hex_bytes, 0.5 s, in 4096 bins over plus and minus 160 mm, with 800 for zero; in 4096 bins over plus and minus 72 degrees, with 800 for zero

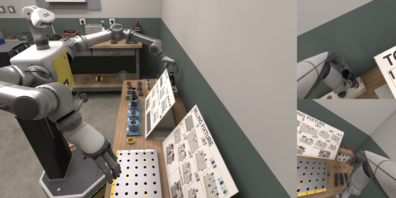R -143 442 322, 0 100 0, 86 0 -51, 104, tips 9 -10 133, 25 112 135, 7 113 135, -11 113 131. L 176 553 1185, 9 98 -20, -100 9 -3, 21, tips 16 -32 134, 26 -69 136, 6 -70 135, -11 -65 132. Base. Camera 735, 0 55 84, 100 0 0

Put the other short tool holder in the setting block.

8017FA7FC8008008000008008008008008008008008008008008008009E1D1B61A800800800EED7F481B812800800800800800800800800800800800800
